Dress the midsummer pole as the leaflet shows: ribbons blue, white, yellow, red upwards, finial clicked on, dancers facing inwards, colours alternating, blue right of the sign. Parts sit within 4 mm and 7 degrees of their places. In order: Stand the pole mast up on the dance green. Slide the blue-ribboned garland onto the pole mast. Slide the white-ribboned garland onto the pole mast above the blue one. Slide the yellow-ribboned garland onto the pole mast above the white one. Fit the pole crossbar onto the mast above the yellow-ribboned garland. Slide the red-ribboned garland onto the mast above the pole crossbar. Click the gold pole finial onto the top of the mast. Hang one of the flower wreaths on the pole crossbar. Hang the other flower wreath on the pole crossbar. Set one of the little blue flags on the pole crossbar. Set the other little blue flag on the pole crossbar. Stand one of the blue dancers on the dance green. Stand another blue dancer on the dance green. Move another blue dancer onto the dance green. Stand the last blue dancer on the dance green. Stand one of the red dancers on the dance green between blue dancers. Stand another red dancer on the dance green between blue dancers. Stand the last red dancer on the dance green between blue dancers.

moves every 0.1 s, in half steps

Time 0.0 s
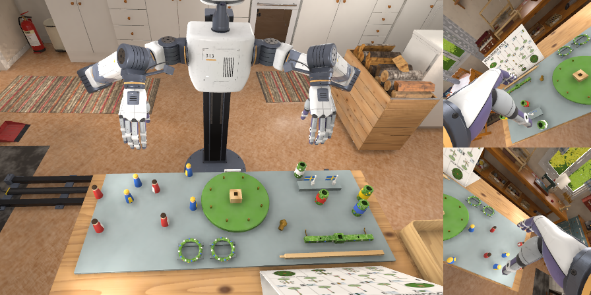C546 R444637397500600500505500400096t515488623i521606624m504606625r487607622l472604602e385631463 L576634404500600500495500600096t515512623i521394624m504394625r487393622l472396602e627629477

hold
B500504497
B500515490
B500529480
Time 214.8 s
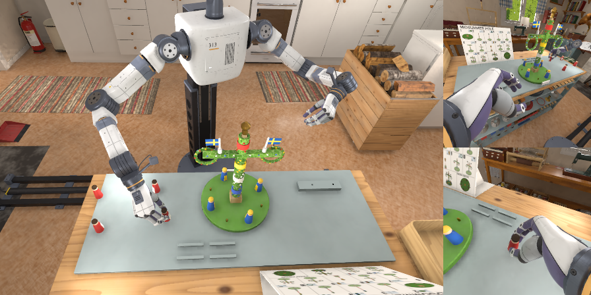C546 R457701362549587507515500401018t515529624i524563626m506562625r490540559l479540554e387655453 L597668458428570497509513599036t515479625i524427625m506428625r490460566l478461559e617667557

R562486555498514500500
R572494565498516500500r500501499l500501499
R572494565498516500500t501508498
R572494563498516500500r499501499
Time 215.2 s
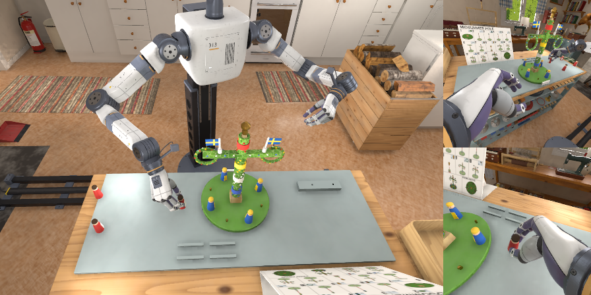C546 R471698374549587500504498400018t515529624i524563626m506562625r490542558l478541552e387658457 L597668458428570497509513599036t515479625i524427625m506428625r490460566l478461559e617667557

R572494563500518500500r499501499l500500499
R572494563500518500500
R572494563498518500500
R568496559498518500500
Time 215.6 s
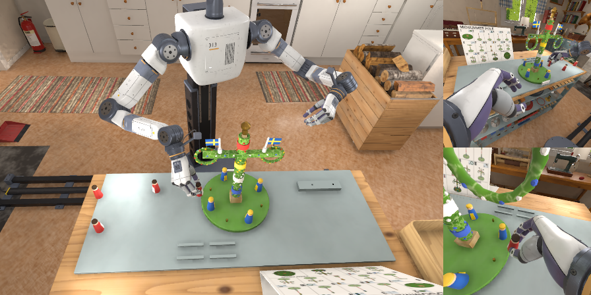C546 R486697387548587493490497400018t515529624i524563626m506562625r490542557l478541551e396671460 L597668458428570497509513599036t515479625i524427625m506428625r490460566l478461559e617667557

R560498552498516500500
R540512535500510500500
R519524517500504500500
R506520504
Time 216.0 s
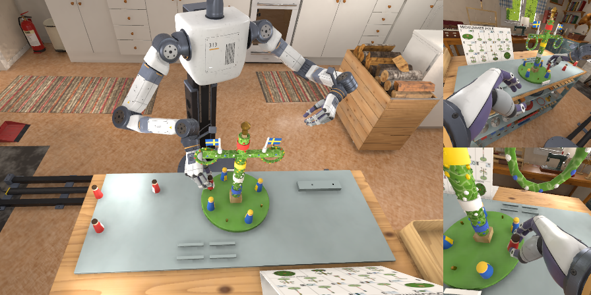C546 R495699395548587488482496402018t515529624i524563626m506562625r490542557l478541551e404680462 L597668458428570497509513599036t515479625i524427625m506428625r490460566l478461559e617667557

hold
R500500500
hold
hold
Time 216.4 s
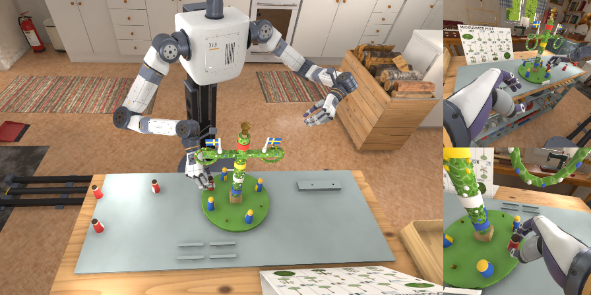C546 R496700395548587488482496402018t515529624i524563626m506562625r490542557l478541551e405680463 L597668458428570497509513599036t515479625i524427625m506428625r490460566l478461559e617667557

R500500500500504504500
R500502500501506508500
R502506500
R500510500
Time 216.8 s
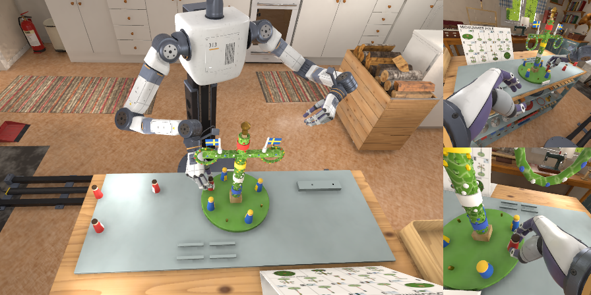C546 R496701395544589487480496402018t515529624i524563626m506562625r490542557l478541551e407681462 L597668458428570497509513599036t515479625i524427625m506428625r490460566l478461559e617667557

R500512500500500502500
R498512500
R500512500
R500512500
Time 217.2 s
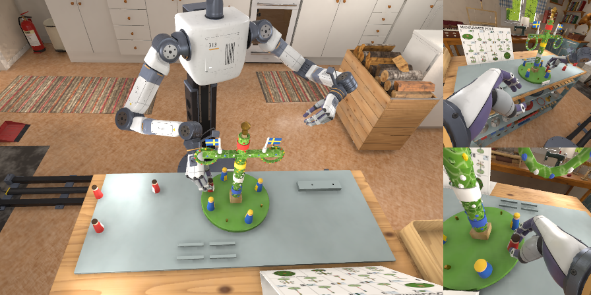C546 R495703395543589487480496402018t515529624i524563626m506562625r490542557l478541551e407682462 L597668458428570497509513599036t515479625i524427625m506428625r490460566l478461559e617667557

R500510500
hold
hold
hold
R500500500500502500500t500504499i500498499m500497499
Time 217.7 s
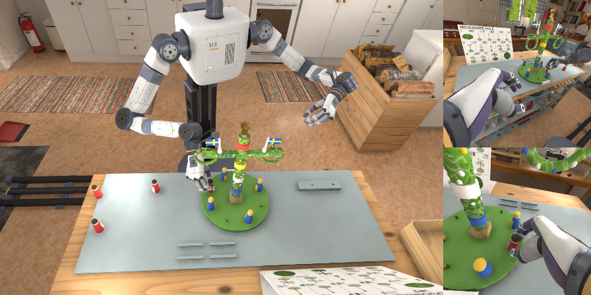C546 R495704395544589487480496402018t515529624i524563626m506562625r490542557l478541551e407682463 L597668458428570497509513599036t515479625i524427625m506428625r490460566l478461559e617667557

Rt500501500i500499500m500499500
Rt500498500i500502500m500502500
Rt500496500i500504500m500504500
Rt500492500i500510500m500511500r500499502l500500501
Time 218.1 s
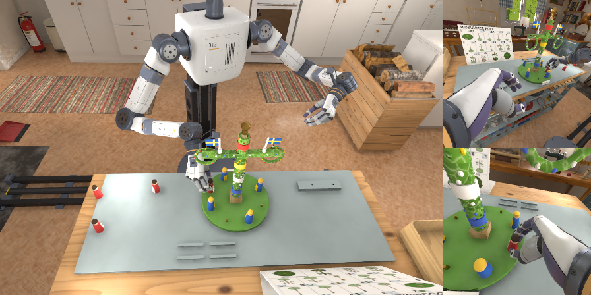C546 R495704395543589487479496402024t515526624i524565626m506564625r490542557l478541551e407682463 L597668458428570497509513599036t515479625i524427625m506428625r490460566l478461559e617667557

R500496500r500500503
R492480503t500496500i500506500m500506500r500499504l501498505
R480464503500498500500i500501500l501499503e473476490
R465462491500488504500t500501500r501497504l501497504
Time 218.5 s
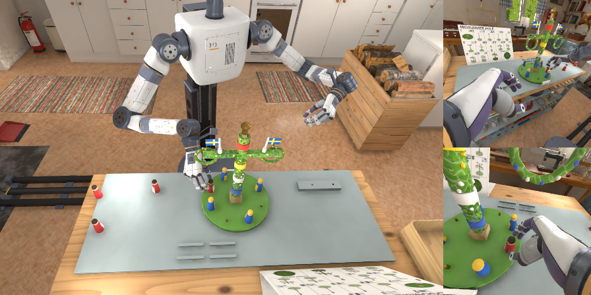C546 R493700396543589487480496402037t515521624i524573626m506572625r490541561l478540555e405680462 L597668458428570497509513599036t515479625i524427625m506428625r490460566l478461559e617667557

R448468474501476508500t500499500i500501500m500501500r500498504l501498503
R423474452503456512500i500501500r500499503
R404476435505442516500t500499500r500500502
R399476431503440518500l500501501
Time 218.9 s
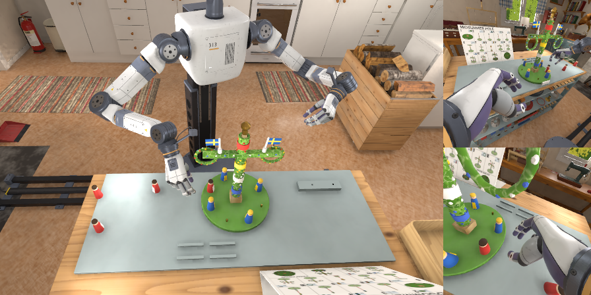C546 R475694386535594503514498401038t515520624i524573626m506573626r490539565l479538558e388660457 L597668458428570497509513599036t515479625i524427625m506428625r490460566l478461559e617667557

R402478435499442518500r500501501
R404484441497442518500r500501501l500501501
R401490449493442518500
R403496455489442519500
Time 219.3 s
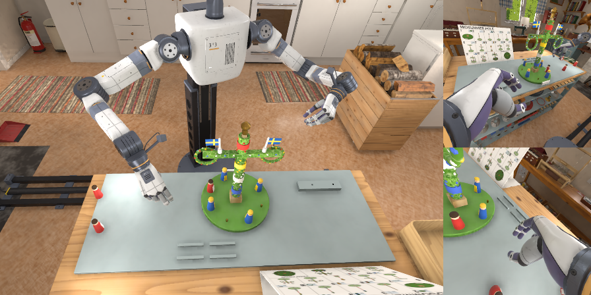C546 R454692374519598511554499416039t515520624i524573626m506573626r490540566l479539559e381642454 L597668458428570497509513599036t515479625i524427625m506428625r490460566l478461559e617667557

R397500458483438519500l500500501
R392504464479434519500
R380504465472432520500
R374502467468432520500
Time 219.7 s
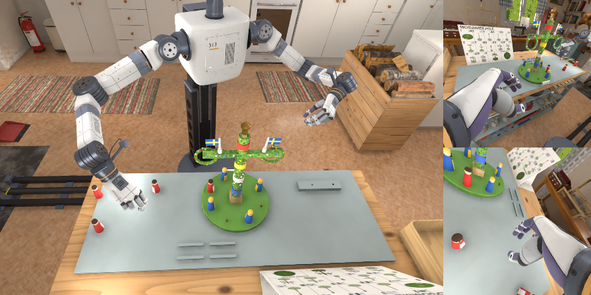C546 R430692366502600499587498450039t515520624i524573626m506573626r490540566l479539560e381641453 L597668458428570497509513599036t515479625i524427625m506428625r490460566l478461559e617667557

R368502468465436518500
R368500468463438515500
R388502474467448514500
R411506480473460510500
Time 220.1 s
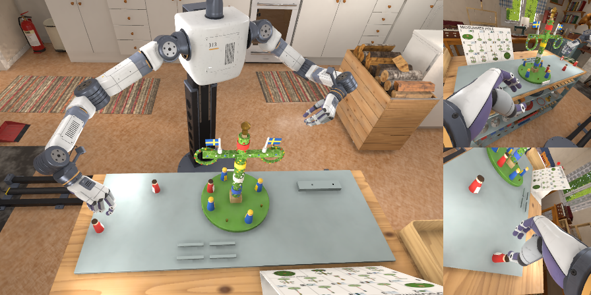C546 R404692359498597474599499489039t515520624i524573626m506573626r490540566l479539560e383642451 L597668458428570497509513599036t515479625i524427625m506428625r490460566l478461559e617667557

R445518484483476507500
R479532488494488504500
R496530494
R500514496500500502500
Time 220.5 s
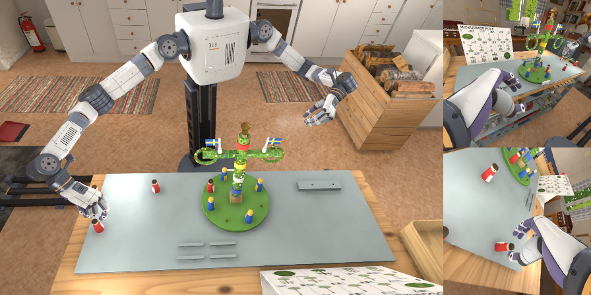C546 R399697357499595469600500497039t515520624i524573626m506573626r490540566l479539560e387645448 L597668458428570497509513599036t515479625i524427625m506428625r490460566l478461559e617667557

R500502500
hold
hold
R500502498
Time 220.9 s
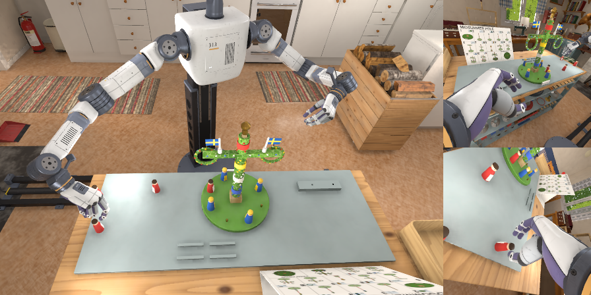C546 R399697357498595469600501497039t515520624i524573626m506573626r490540566l479539560e387645448 L597668458428570497509513599036t515479625i524427625m506428625r490460566l478461559e617667557

R500510496
R500518496
R500524496
R500528494
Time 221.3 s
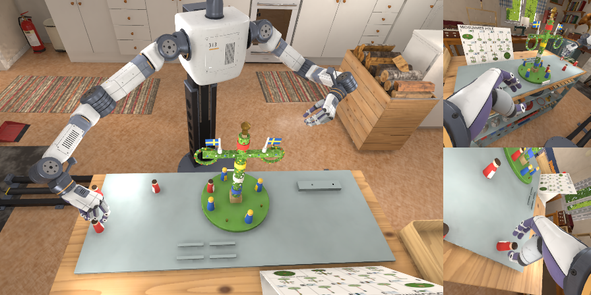C546 R399701356499595469600501497039t515520624i524573626m506573626r490540566l479539560e389647447 L597668458428570497509513599036t515479625i524427625m506428625r490460566l478461559e617667557

R499534492
R501536492
R501532492500498502500
R500522494t500505500i500494500m500494500
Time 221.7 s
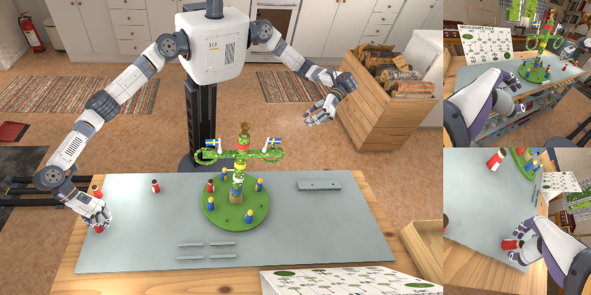C546 R399708354498595469600501498038t515520624i524573626m506573626r490540566l479539560e393649443 L597668458428570497509513599036t515479625i524427625m506428625r490460566l478461559e617667557

R500510496500500500500
R500504500t500505500i500494500m500494500
Rt500504500i500493500m500494500
Rt500504500i500494500m500494500
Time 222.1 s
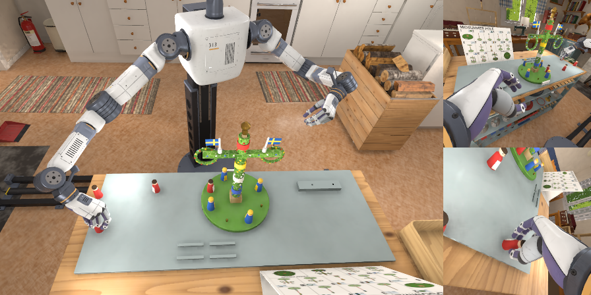C546 R399709354498595469600501498024t515526624i524565626m506565626r490540566l479539560e394650443 L597668458428570497509513599036t515479625i524427625m506428625r490460566l478461559e617667557

Rt500504500i500493500m500494500
Rt500504500i500493500m500494500
Rt500499500i500498500m500494500
Rt500504499i499497499m500498499
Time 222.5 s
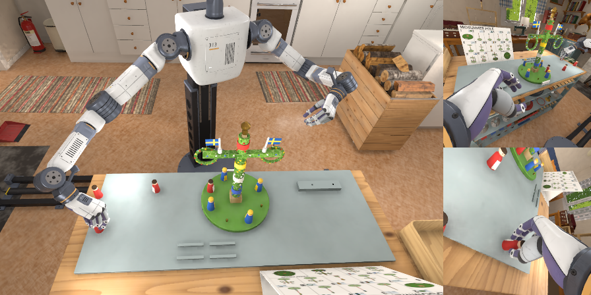C546 R399709354498595469600501498019t515526625i524560626m507559626r490540566l479539560e394650443 L597668458428570497509513599036t515479625i524427625m506428625r490460566l478461559e617667557

Rt501509498i499496498m500498498r500500499l500501498
Rt501514497i499495498m500498498r500500497l501500497
Rt501510497i499496498l501500497
Rt501509498r500500497l501501497
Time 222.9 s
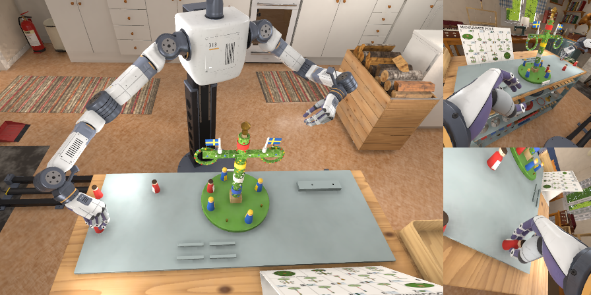C546 R399709354498595469600501498018t515528624i524561626m507561626r490540563l479539557e394650443 L597668458428570497509513599036t515479625i524427625m506428625r490460566l478461559e617667557

R500496500i499495498r500500497l501500497
R500476500t501508498i499495499l500500498
R502454500t501507498r500500497l500500498
R514452501500498500500l500501498
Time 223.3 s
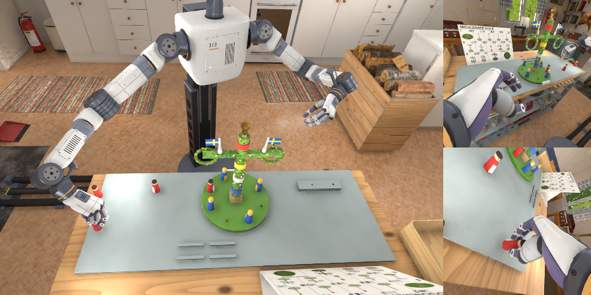C546 R399703354498595469600501498018t515528624i524561626m507561626r490540560l479540554e392648444 L597668458428570497509513599036t515479625i524427625m506428625r490460566l478461559e617667557

R532464502500496500500r500501498e483486507
R560480502500492500500l500501499
R580488504500488500500
R592494507500486500500r499501499
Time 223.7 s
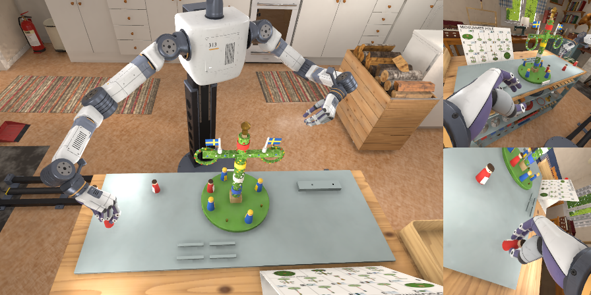C546 R413699355500595469600502504018t515528624i524560626m507561626r490541559l479541553e390647445 L597668458428570497509513599036t515479625i524427625m506428625r490460566l478461559e617667557

R594496507500486498500
R594498507500486498500
R594496505500486500500
R594496505500486500500
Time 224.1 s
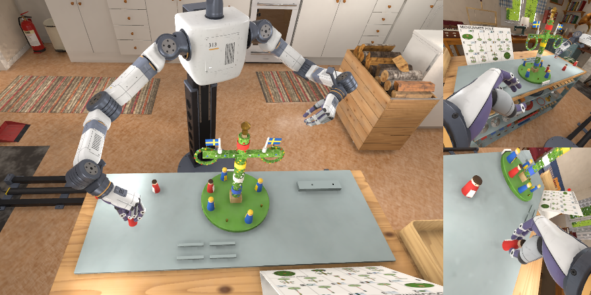C546 R433698356503595469599502515018t515528624i524560626m507561626r490542558l478541553e394651443 L597668458428570497509513599036t515479625i524427625m506428625r490460566l478461559e617667557

R592496503500486498500
R594498503500486498500
R594498503500486500500
R592498503500486500500
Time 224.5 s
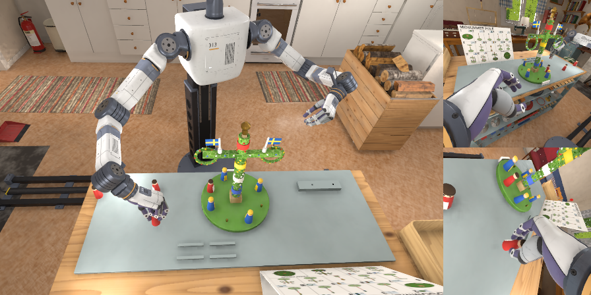C546 R453698357507595470597501525018t515528624i524560626m507561626r490542558l478541553e402654439 L597668458428570497509513599036t515479625i524427625m506428625r490460566l478461559e617667557

R594498501500486500500t501509498m499496498r500501499l500501499e546506473
R594498503500486498500
R592498505500486498500
R592498507500486500500
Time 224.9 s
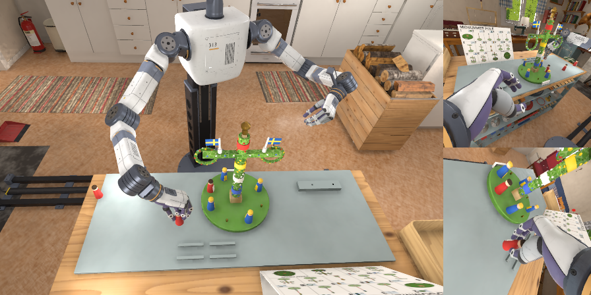C546 R473697357510595471594500535018t515528624i524561626m506560625r490543557l478542552e412656433 L597668458428570497509513599036t515479625i524427625m506428625r490460566l478461559e617667557

R592496507500488500500
R594496509500488500500
R593496511498486500500
R593496513498484500500
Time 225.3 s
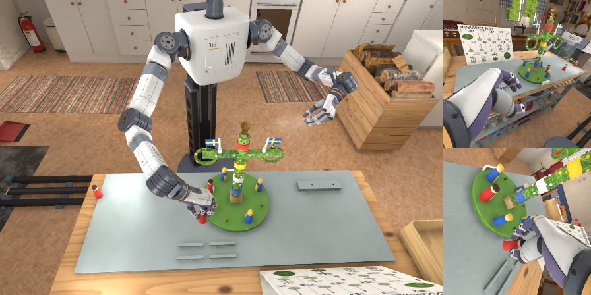C546 R493696359513595472590501544018t515528624i524561626m506560625r490543557l478542552e425657429 L597668458428570497509513599036t515479625i524427625m506428625r490460566l478461559e617667557

R589498512500486498500
R587500512500486498500
R579502512500488500500
R554512508500492500500
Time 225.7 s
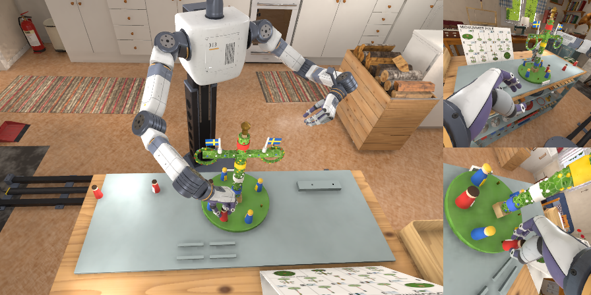C546 R511697362516595473585501552018t515528624i524561626m506560625r490543557l478542552e439657426 L597668458428570497509513599036t515479625i524427625m506428625r490460566l478461559e617667557

R526520504
R506518500
hold
hold
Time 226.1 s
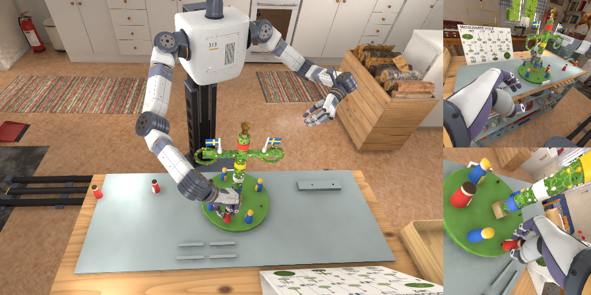C546 R513700362516595473585500553018t515528624i524561626m506560625r490543557l478542552e442658426 L597668458428570497509513599036t515479625i524427625m506428625r490460566l478461559e617667557

hold
hold
R500502500504498502500
R500504500510498503500
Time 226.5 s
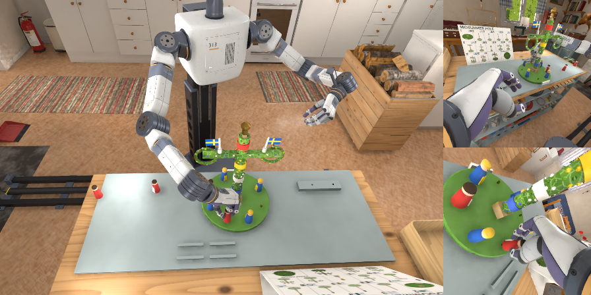C546 R513700362516596475584500554018t515528624i524561626m506560625r490543557l478542552e442657425 L597668458428570497509513599036t515479625i524427625m506428625r490460566l478461559e617667557

R500506500
R500508500504498500500
R500512500
R502510500
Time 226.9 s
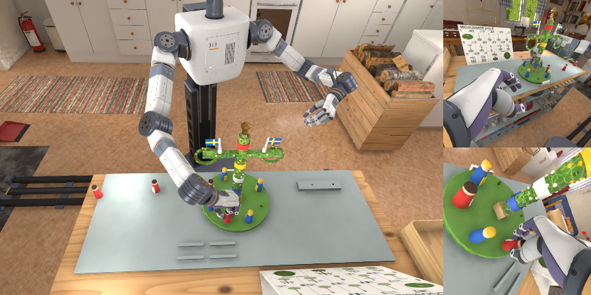C546 R513702362516596478584498554018t515528624i524561626m506560625r490543557l478542552e445657425 L597668458428570497509513599036t515479625i524427625m506428625r490460566l478461559e617667557

R500512500
R500512500
R500510500
hold
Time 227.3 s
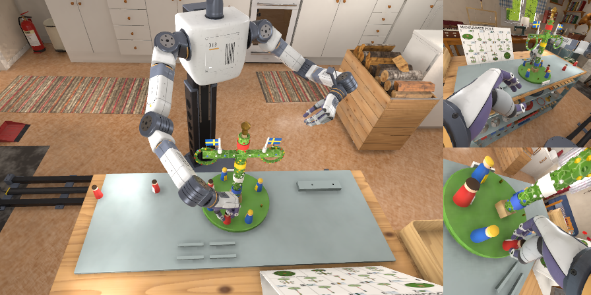C546 R513704362516596478584499554018t515528624i524561626m506560625r490543557l478542552e445657425 L597668458428570497509513599036t515479625i524427625m506428625r490460566l478461559e617667557

R500502500
hold
Rt500508499m500497499r500500499
Rt500505499i500497499m500498499
R500500500500502500500t500501500i500499500m500499500r500501500
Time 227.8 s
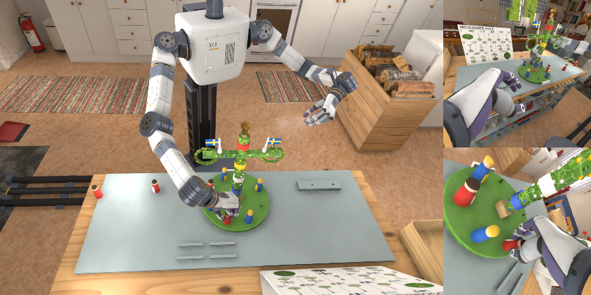C546 R513704362516596478584499554018t515528624i524561626m506561625r490542557l478542552e445657425 L597668458428570497509513599036t515479625i524427625m506428625r490460566l478461559e617667557

Rt500498500i500502500m500502500r500500501
Rt500496500i500504500m500504500
Rt501492500i500512500m500510500r500499501l500499501
R500500500500498500500i500511500m500510500r500498503
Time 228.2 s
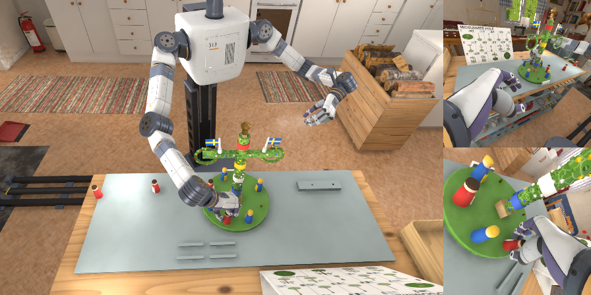C546 R513704362515596478584499554031t515522624i524568626m506567625r490542558l478541552e445657425 L597668458428570497509513599036t515479625i524427625m506428625r490460566l478461559e617667557

R498492502t500498500r500498504l501497503
R495470508i500502500r500498504l501498504
R489446509502506498500t500501500i500501500m500502500r500498503l501499506
R481426507509518493500r500500502e454490499
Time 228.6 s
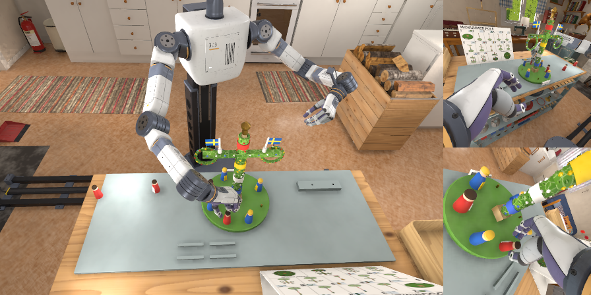C546 R511696364516596479586497551037t515521624i524573626m506573625r490539563l479539557e442657425 L597668458428570497509513599036t515479625i524427625m506428625r490460566l478461559e617667557

R474410504515532487500t500499500r500500502
R464392503519546481500r500500502
R454386505522554477500r500500502l500500501
R437398510526560478500
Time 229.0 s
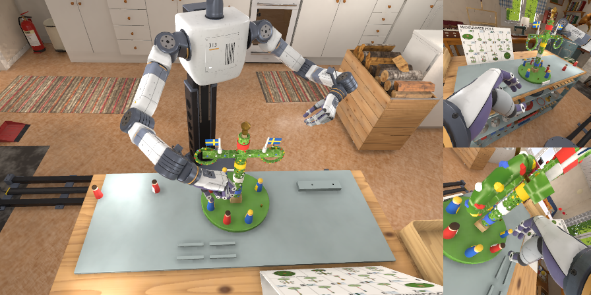C546 R503674365523596486596479518038t515520624i524573626m506573625r490539565l479539559e428656427 L597668458428570497509513599036t515479625i524427625m506428625r490460566l478461559e617667557

R419420516528568478500r500501501
R398456525528570480500r500501501
R385486532527570484500
R379512537527566488500e361476592
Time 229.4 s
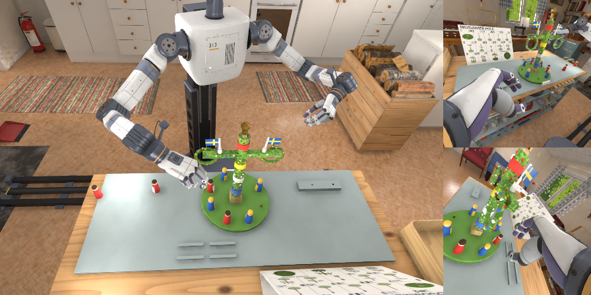C546 R481666371530595491588469464038t515520624i524574626m506573625r490540566l479539560e402656440 L597668458428570497509513599036t515479625i524427625m506428625r490460566l478461559e617667557

R391526538525558492500e371446591
R415530534520548495500e396430577
R434528531518540497500e425438563
R442530530518538497500e452472557
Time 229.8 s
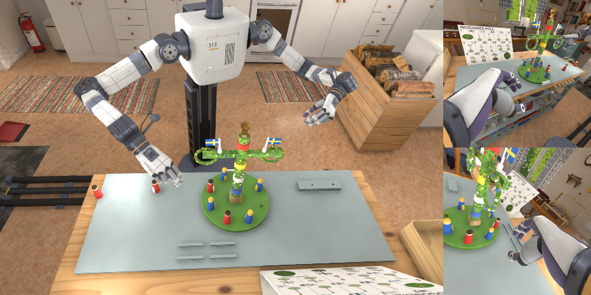C546 R464671378531595494569473432038t515520624i524574626m506573625r490540566l479539560e380644456 L597668458428570497509513599036t515479625i524427625m506428625r490460566l478461559e617667557

R439538536520542497500e473528568
R427552545524552500500e486564583
R416562552528560500500e491568594
R418568556530564502500
